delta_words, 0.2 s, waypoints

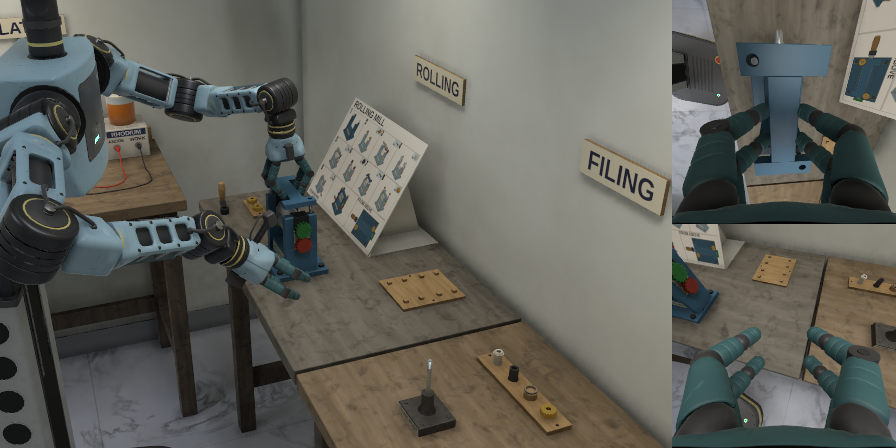R -88 704 1229, 61 64 47, 61 0 -79, 47, tips 19 -31 131, 19 32 131, -19 31 131, -19 -31 131. L -107 694 1614, 9 100 3, 93 -9 37, 24, tips 19 20 130, 19 -20 131, -19 -20 130, -19 19 131. Base. Camera 1681, 0 44 90, 100 0 0

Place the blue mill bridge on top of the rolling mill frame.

R right 0 close 1t500500500i500500500m500500500r500500500 L down 9 tipaway 0 close 15t500480492i500533483m500532483r500468483 B500500500
